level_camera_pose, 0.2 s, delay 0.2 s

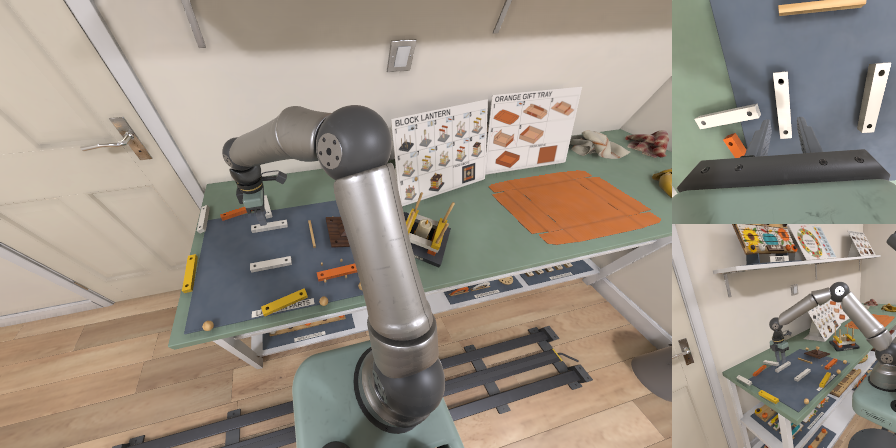R -235 524 487, 0 100 0, 22 0 -97, 37. Base. Camera 588, 0 75 66, 100 0 0
R441631372500600500522500403037 B500500500

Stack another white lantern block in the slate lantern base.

R441635372500600500523500403037
